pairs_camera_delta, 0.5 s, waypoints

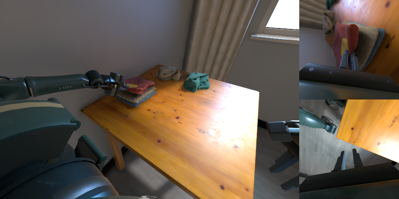R 288 167 267, 0 78 62, 0 -62 78, 22. L -132 -67 699, 47 8 88, -33 94 9, 7. Base. Head 40 38. Camera 1220, 0 -79 -62

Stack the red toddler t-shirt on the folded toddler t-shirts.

R: position x=+0 y=+0 z=+0 rotation rx=-0.1 ry=-0.1 rz=-0.1 | L: position x=-13 y=+30 z=+2 rotation rx=+1.5 ry=+0.7 rz=-0.9 grip=-1 | base forward=+0 left=+0 turn_left=+0.0
